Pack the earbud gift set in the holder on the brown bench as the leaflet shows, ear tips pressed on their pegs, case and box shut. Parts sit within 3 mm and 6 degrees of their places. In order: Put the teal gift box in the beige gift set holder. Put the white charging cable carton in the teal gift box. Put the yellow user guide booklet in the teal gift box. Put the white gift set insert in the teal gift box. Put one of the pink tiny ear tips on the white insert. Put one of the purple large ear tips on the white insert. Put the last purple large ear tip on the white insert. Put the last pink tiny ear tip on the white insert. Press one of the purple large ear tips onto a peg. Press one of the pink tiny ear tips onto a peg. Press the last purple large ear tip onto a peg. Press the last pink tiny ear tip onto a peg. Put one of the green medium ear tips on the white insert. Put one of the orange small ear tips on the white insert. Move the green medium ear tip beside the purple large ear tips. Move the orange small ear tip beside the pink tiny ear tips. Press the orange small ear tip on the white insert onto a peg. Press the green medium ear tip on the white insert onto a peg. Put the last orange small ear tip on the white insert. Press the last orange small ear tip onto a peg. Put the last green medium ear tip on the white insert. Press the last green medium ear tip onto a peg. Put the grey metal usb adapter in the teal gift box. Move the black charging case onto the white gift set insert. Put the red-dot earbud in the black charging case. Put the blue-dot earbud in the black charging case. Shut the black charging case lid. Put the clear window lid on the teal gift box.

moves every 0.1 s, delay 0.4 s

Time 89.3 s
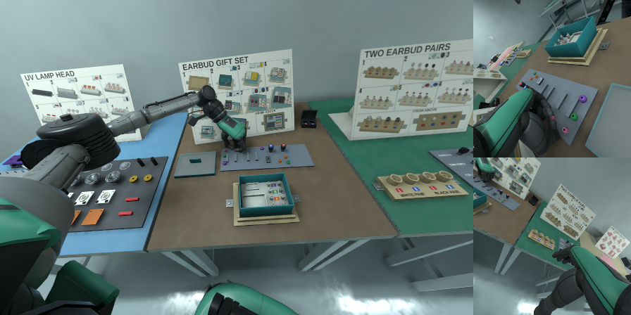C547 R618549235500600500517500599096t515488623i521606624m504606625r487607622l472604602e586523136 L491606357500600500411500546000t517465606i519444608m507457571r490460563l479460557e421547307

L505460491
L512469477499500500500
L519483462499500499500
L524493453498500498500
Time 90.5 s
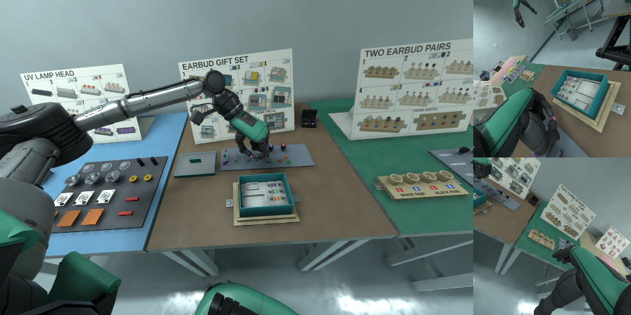C547 R618549235500600500517500599096t515488623i521606624m504606625r487607622l472604602e586523136 L509586323504600499411504546000t517465606i519445608m507457570r490460563l479460557e411540304

L505512491
L500509498
L500503500500500499500
hold
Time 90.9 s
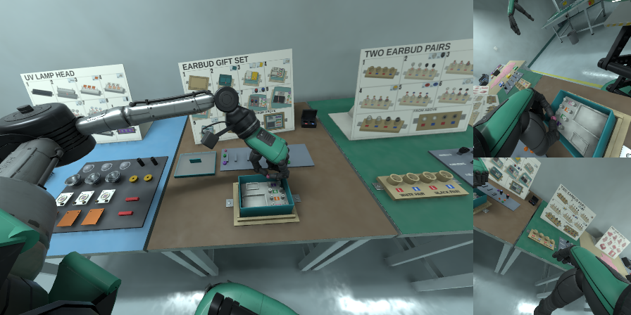C547 R618549235500600500516500599096t515488623i521606624m504606625r487607622l472604602e586523136 L517588308505600497411506546000t517465606i519445608m507457570r490460563l479460557e413541305

hold
L499500500
hold
hold
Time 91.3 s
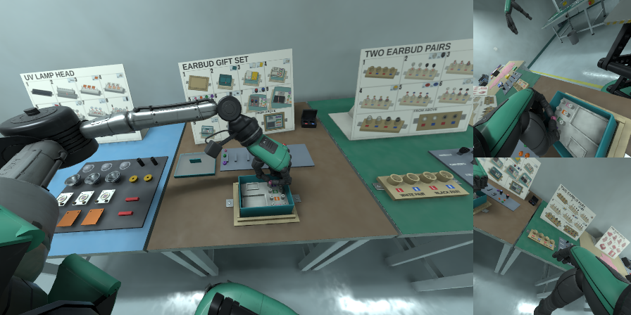C547 R618549235500600500517500599096t515488623i521606624m504606625r487607622l472604602e586523136 L517590307506600497411507546000t517465606i519445608m507457570r490460563l479460557e413542305

hold
L500500494
L500501488
L499505485
L499510486
L500512491
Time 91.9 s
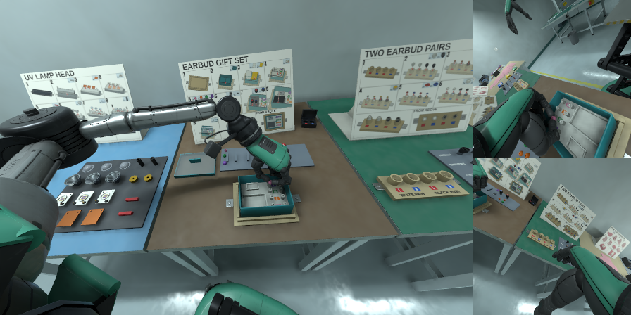C547 R618549235500600500517500599096t515488623i521606624m504606625r487607622l472604602e586523136 L517590307506600497411507546000t517465606i519445608m507457570r490460563l479460557e413542304

L500512497
L501508500
L501506500
L501504500
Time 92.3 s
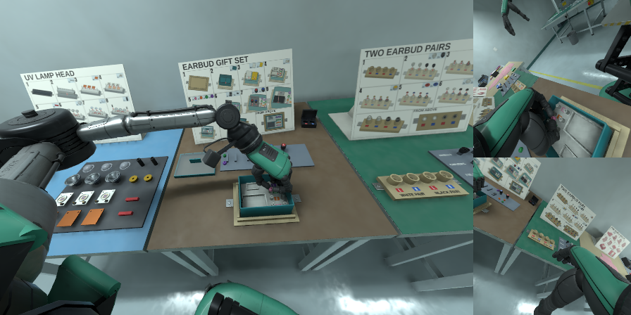C547 R618549235500600500517500599096t515488623i521606624m504606625r487607622l472604602e586523136 L517592302506600497411507546000t517465606i519445608m507457570r490460563l479460557e412543304

L501504500
hold
hold
hold
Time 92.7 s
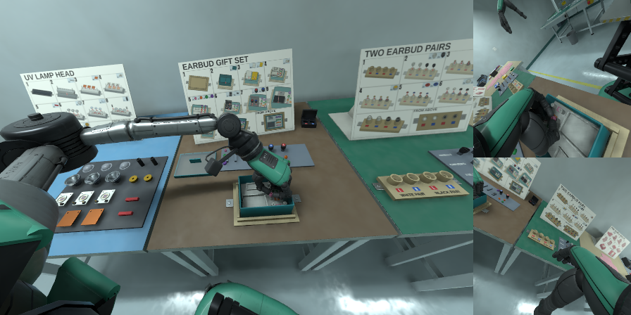C547 R618549235500600500517500599096t515488623i521606624m504606625r487607622l472604602e586523136 L517596302506600497411507546000t517465606i519445608m507457570r490460563l479460557e412544304

Li500501500
Lt500500501i500501500
Lt500501500i500499500
L501501501t500502500i500498500
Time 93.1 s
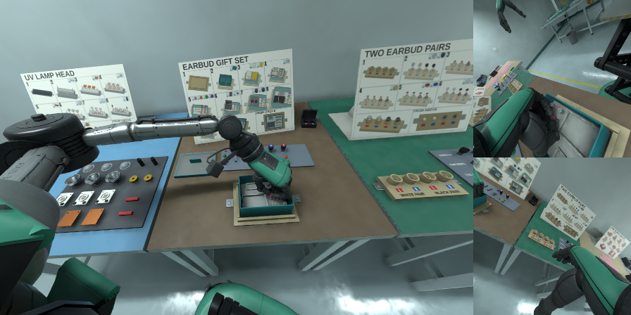C547 R618549235500600500517500599096t515488623i521606624m504606625r487607622l472604602e586523136 L517597302506600497411507546000t517465606i519445607m507457570r490460563l479460557e413544304

Lt500503500i500497500
L500500500i499496500
Lt501500500i499496500m500500502r500500502l500500501
Lt500499500
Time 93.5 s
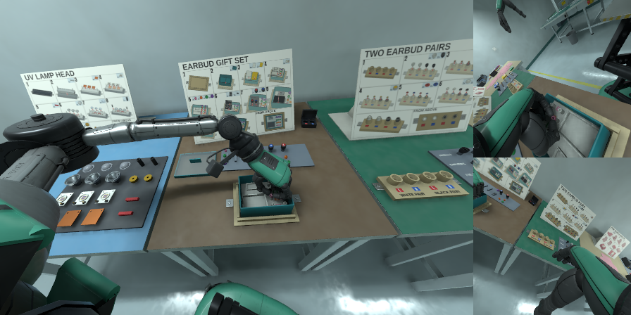C547 R618549235500600500517500599096t515488623i521606624m504606625r487607622l472604602e586523136 L517597302506600497411507546000t517466606i519445607m507457570r490460563l479460557e413545304

Li500498500m499500502r500500502l500500502
Lm499500502
Lm500500502r500500501l500501501
hold
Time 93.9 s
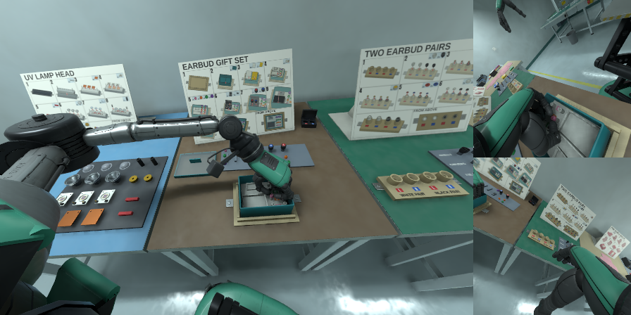C547 R618549235500600500517500599096t515488623i521606624m504606625r487607622l472604602e586523136 L518598302506600497411507546005t517468606i518440607m507457571r490460564l479460557e413545304

hold
L500494500
L499486500
L499475500e500487501
L499468502t500503500i499497500
L500471513500495501500
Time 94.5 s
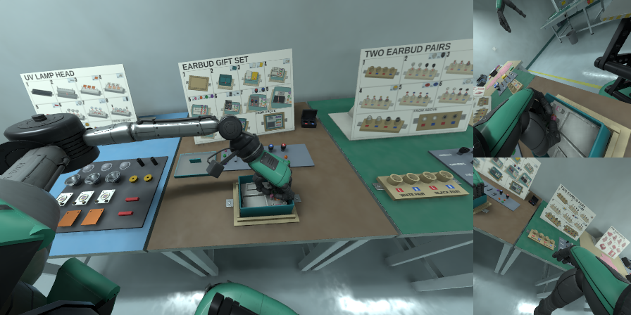C547 R618549235500600500517500599096t515488623i521606624m504606625r487607622l472604602e586523136 L518598302506600497411507546005t517467606i518438608m507457574r490460566l478461559e413545304

L500480526500489501500
L500490538500484501500
L499496545500482502500
L499500548500481502500
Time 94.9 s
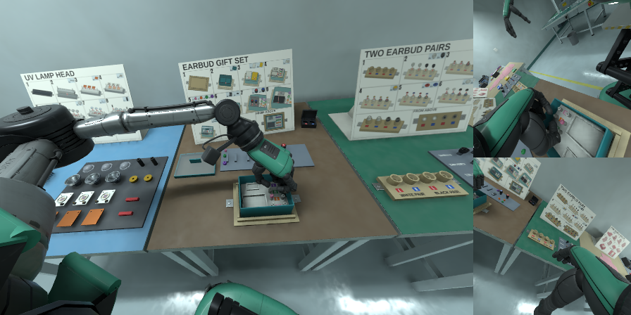C547 R618549235500600500517500599096t515488623i521606624m504606625r487607622l472604602e586523136 L517586304506600497410507544008t517470606i518436608m507457574r490460566l478461559e412540304

L499501549501480502500e505495503
L499501548501480502500e505494503
L499499548501480502500e508494504
L499500548501480502500e510496505
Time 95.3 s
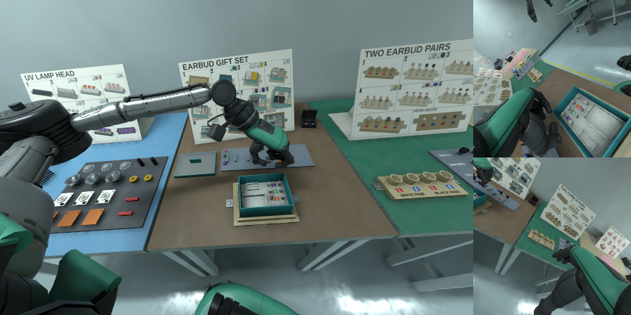C547 R618549235500600500517500599096t515488623i521606624m504606625r487607622l472604602e586523136 L517583318505600498403505524009t517470606i518436608m507457574r490460566l478461559e412539304

L500501548501481502500e513497506
L500506545500482502500e513499506
L500512539500484501500
L499523525501489501500
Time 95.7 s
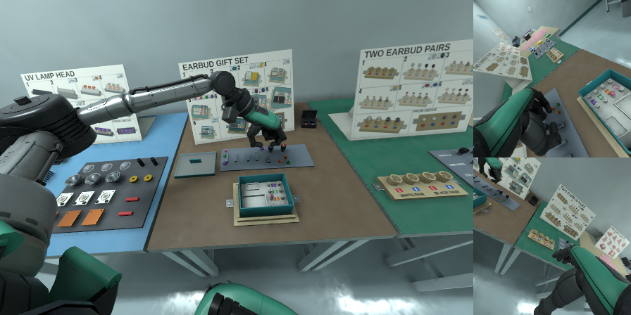C547 R618549235500600500517500599096t515488623i521606624m504606625r487607622l472604602e586523136 L517584338502600499400502496009t517470606i518436608m507457574r490460566l478461559e415537306

L499530512
L500530503501498500500
L500522500
L500511499
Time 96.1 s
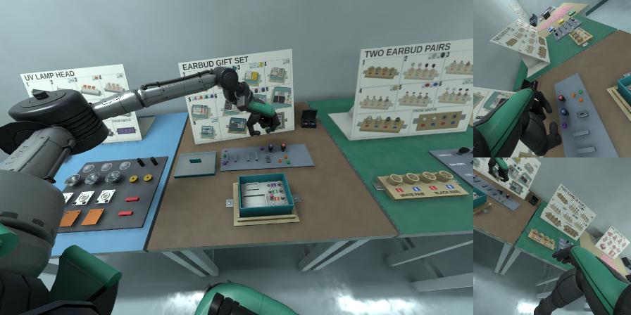C547 R618549235500600500516500599096t515488623i521606624m504606625r487607622l472604602e586523136 L516587355500600499404500472009t517470606i518435608m507457574r490460566l478461559e420536308

hold
L500500500
hold
hold
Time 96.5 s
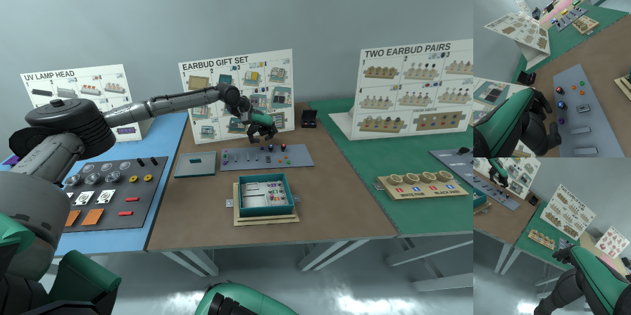C547 R618549235500600500517500599096t515488623i521606624m504606625r487607622l472604602e586523136 L516597357500600500405500469009t517470606i518435608m507457574r490460566l478461559e422541308

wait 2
L500506500
L500512500
L500516499
L501516499
L501515500e503502501
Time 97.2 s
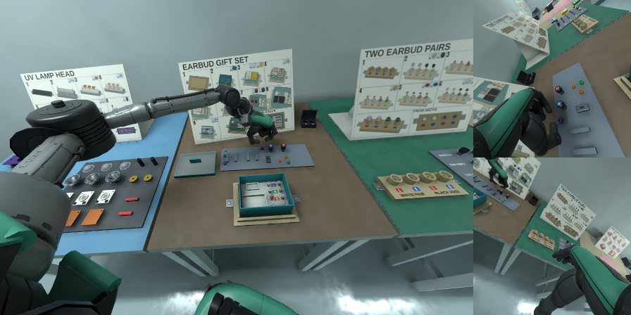C547 R618549235500600500517500599096t515488623i521606624m504606625r487607622l472604602e586523136 L516598357500600500405500469009t517470606i518435608m507457574r490460566l478461559e422541308

L500512500
hold
hold
hold
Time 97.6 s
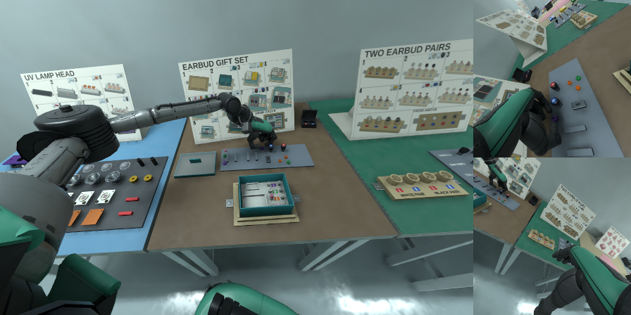C547 R618549235500600500517500599096t515488623i521606624m504606625r487607622l472604602e586523136 L517604357500600500405500470009t517470606i518435608m507457574r490460566l478461559e422543308

L500500500
L500499500t500497500i500502500
Lt500495500i500505500
hold
Li500505500
Li500505500
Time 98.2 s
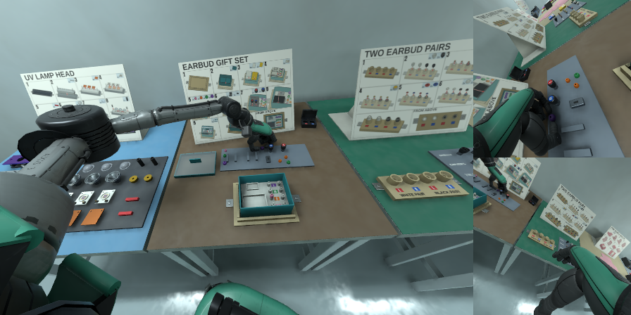C547 R618549235500600500517500599096t515488623i521606624m504606625r487607622l472604602e586523136 L517606357500600500405500469009t517470606i518436607m507457574r490460566l478461559e423544309

Lt500503500i500501500
Lt501502499i500500499m500500499r500500499l501500499
Lt501499499i501502499m500500498r500500498l501500498
Li500502499m500500497
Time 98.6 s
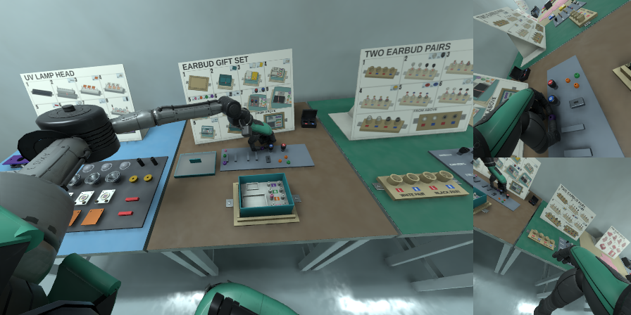C547 R618549235500600500517500599096t515488623i521606624m504606625r487607622l472604602e586523136 L517606357500600500405500470002t517466606i518440608m507457574r490460566l478461559e423543309

Lr499499498
Ll500499499
L500499500
L500495500r500500499
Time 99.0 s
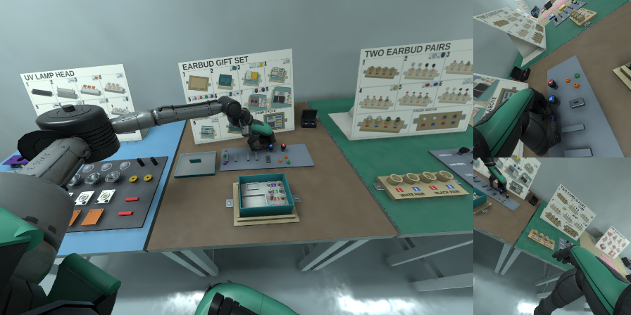C547 R618549235500600500517500599096t515488623i521606624m504606625r487607622l472604602e586523136 L516606357500600500405500469003t518467606i519442607m507457572r491460564l479461558e423543309

L500488500
L500478500
L500470500
L500462496500501500500
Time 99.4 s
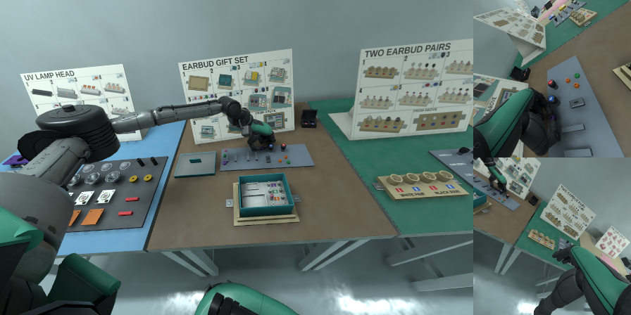C547 R618549235500600500517500599096t515488623i521606624m504606625r487607622l472604602e586523136 L516606357500600500405500470002t518466606i518442607m507457571r490459563l479460557e423543309

L500459489500502499500
L499469472501505497500e482488493
L499484455501508495500e476494489
L498495445501510494500e473499486
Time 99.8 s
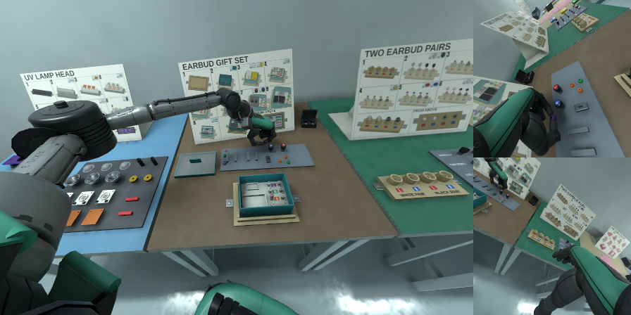C547 R618549235500600500517500599096t515488623i521606624m504606625r487607622l472604602e586523136 L517598357500600500405500469002t518466606i518442607m507457571r490459562l479460557e422541308

L498499442501510494500
L499500442500510494500
L500500444500509494500
L500502452500508494500
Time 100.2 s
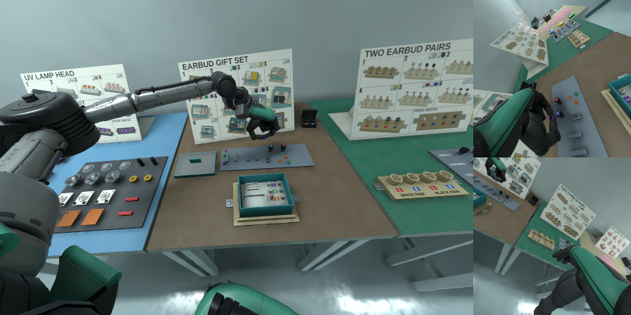C547 R618549235500600500517500599096t515488623i521606624m504606625r487607622l472604602e586523136 L517586347504600501403504476002t518466606i518442607m507457571r490459562l479460557e415537306

L499505461499507495500
L499510476
L500513490499502499500
L500510497
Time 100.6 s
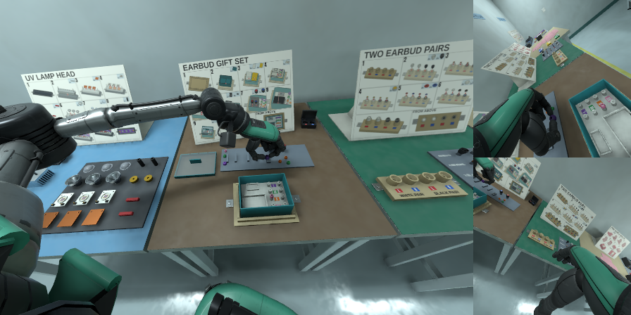C547 R618549235500600500517500599096t515488623i521606624m504606625r487607622l472604602e586523136 L517586321514599502401514490002t518466606i518442607m507457571r490459562l479460557e404539299

hold
L500500500
hold
hold
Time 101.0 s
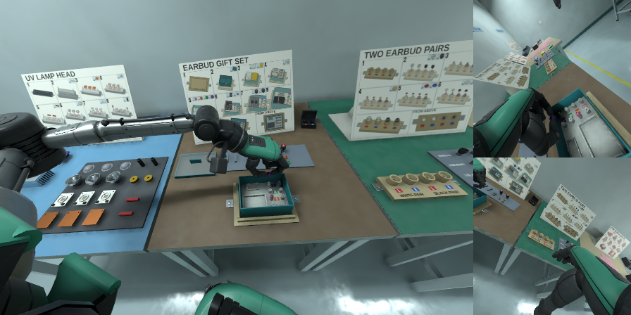C547 R618549235500600500517500599096t515488623i521606624m504606625r487607622l472604602e586523136 L516590313517599501402517495002t518466606i518442607m507457571r490459562l479460557e402541298

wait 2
L500505499
L500511499
L500514499e501501501
L500513500
L501508501
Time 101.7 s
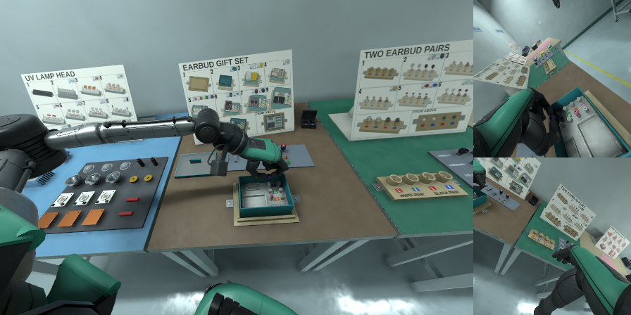C547 R618549235500600500517500599096t515488623i521606624m504606625r487607622l472604602e586523136 L516591313517599500402517496002t518466606i518442607m507457571r490459562l479460557e402541298

L501505501
L501504501
L501504501
hold
